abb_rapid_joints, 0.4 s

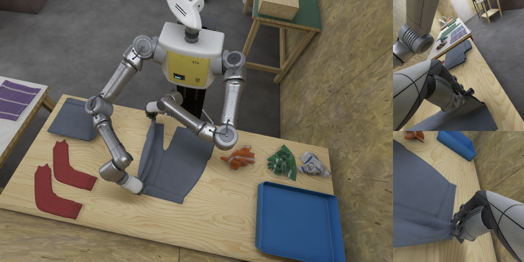R joints 55 38 -49 83 79 -65 -26, 720 -133 99, -1 -5 -100, 34 94 -5, 1, tips 17 41 135, 26 57 136, 6 59 136, -11 54 133. L joints 80 21 -79 123 -131 56 -133, 306 -170 167, 0 -11 -99, -18 98 -11, 0, tips 16 -38 135, 25 -53 135, 7 -54 136, -11 -51 132. Torso joints 757. Base. Camera 823 118 1150, -43 -1 -90, -18 98 8
T_ROB_R: MoveAbsJ [55.3,38.3,-49.1,83.0,78.7,-64.9,-26.1], vmax, fine, tool0;
T_ROB_R: g_MoveTo 1.0;
T_ROB_R: Set_thumb [16.9,40.8,134.7];
T_ROB_R: Set_index [26.0,57.4,135.7];
T_ROB_R: Set_middle [6.0,58.5,136.5];
T_ROB_R: Set_ring [-11.2,54.2,132.8];
T_ROB_L: MoveAbsJ [79.7,20.8,-78.6,123.1,-130.6,55.7,-132.8], vmax, fine, tool0;
T_ROB_L: g_MoveTo 0.0;
T_ROB_L: Set_thumb [16.4,-38.1,134.8];
T_ROB_L: Set_index [25.2,-53.3,135.5];
T_ROB_L: Set_middle [7.4,-54.1,135.8];
T_ROB_L: Set_ring [-11.1,-51.3,131.8];
Set_torso [756.9];
Set_base [0.0,0.0,0.0];

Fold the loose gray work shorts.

T_ROB_R: MoveAbsJ [57.6,35.5,-50.9,83.5,75.3,-65.7,-21.4], vmax, fine, tool0;
T_ROB_R: g_MoveTo 0.0;
T_ROB_R: Set_thumb [23.9,87.7,107.7];
T_ROB_R: Set_index [19.0,31.8,122.0];
T_ROB_R: Set_middle [5.4,41.5,127.4];
T_ROB_R: Set_ring [-11.1,52.2,131.6];
T_ROB_L: MoveAbsJ [77.3,31.8,-77.2,132.6,-130.5,52.7,-133.8], vmax, fine, tool0;
T_ROB_L: Set_thumb [23.4,-85.8,108.6];
T_ROB_L: Set_index [17.5,-27.8,121.4];
T_ROB_L: Set_middle [5.0,-39.0,128.1];
T_ROB_L: Set_ring [-11.1,-51.0,131.7];
Set_base [-0.1,-0.1,0.0];
